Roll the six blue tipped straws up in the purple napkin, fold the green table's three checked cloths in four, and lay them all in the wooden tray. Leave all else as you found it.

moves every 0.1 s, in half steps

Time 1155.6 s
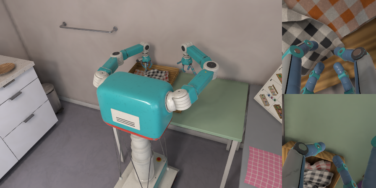C539 R571735608503599513418510443022t500482623i596500609m500518623r404500609e593691533 L494760669502600505402501521028t500521623i535500626m500479623r479500623e438704619

Li512500501
Li512500500
Li512500500
Li512500499
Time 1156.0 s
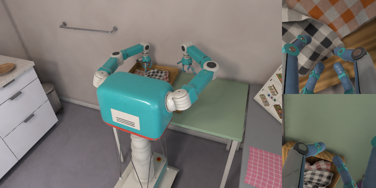C539 R571735608503599513418510443022t500482623i596500609m500518623r404500609e593691533 L494760669502600505402501521028t500521623i549500627m500479623r479500623e438704619

Li512500498
Li512500498
Li512500497
L500500500i512500497
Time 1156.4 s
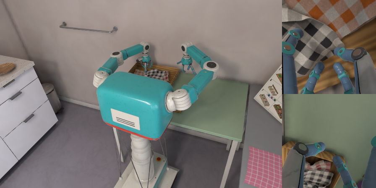C539 R571735608503599513418510443022t500482623i596500609m500518623r404500609e593691533 L494760669502600505402501521028t500521624i564500625m500479623r479500623e438704619

L499502502500502500500i512500496
L500504503500504500500i512500495
L500506503502504501500i512500495
L502506501503504500500i511500494
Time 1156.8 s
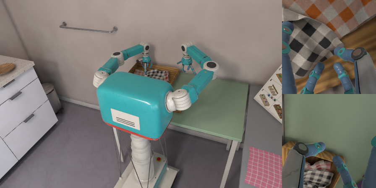C539 R571735608503599513418510443022t500482623i596500609m500518623r404500609e593691533 L495761670501600505403500523028t500521624i578500620m500479623r479500623e440704618

L500506503503504500500i511500494
L501506506i511500493
L502508504500504500500i511500492
L502506504i509500493
